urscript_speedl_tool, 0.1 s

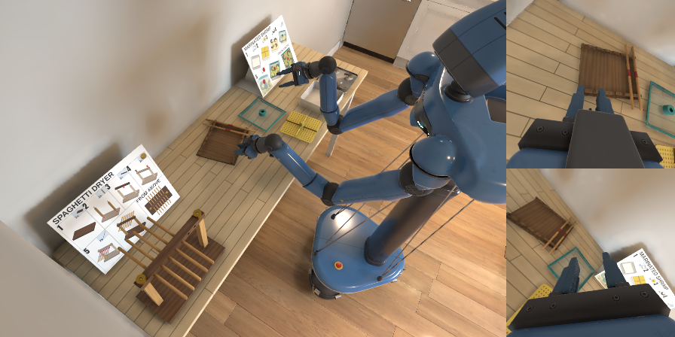R 160 915 1171, -77 57 29, -23 -66 71, 44. L -23 1105 914, -61 68 40, 38 -18 91, 26. Base. Camera 1234, 3 81 59, 100 -4 0

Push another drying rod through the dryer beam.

speedl(in_tool([0.000, 0.000, 0.000, 0.00, 0.00, 0.00]), a=5) # right
rq_move(136) # right
speedl(in_tool([-0.051, 0.207, 0.109, -0.01, 0.06, -0.30]), a=5) # left
rq_move(186) # left
set_base([0.000, 0.000, 0.00])
